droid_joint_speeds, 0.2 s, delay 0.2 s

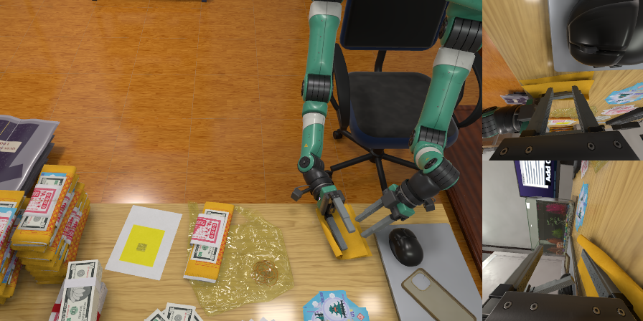R joints -28 39 30 -50 30 -44, 534 187 57, 64 77 0, 0 0 -100, 79. L joints 16 28 96 -148 105 130, 465 208 39, 39 -42 -82, 74 68 1, 38. Torso joints 137. Base. Camera 1151 256 998, -54 -35 -76, -56 82 2

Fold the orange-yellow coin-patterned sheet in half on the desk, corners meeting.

[0.00, 0.01, -0.01, 0.02, 0.00, -0.02, 0.00, -0.04, -0.03, -0.20, -0.04, -0.22, -0.08, 0.53, 0.000, 0.000, 0.000, 0.00]
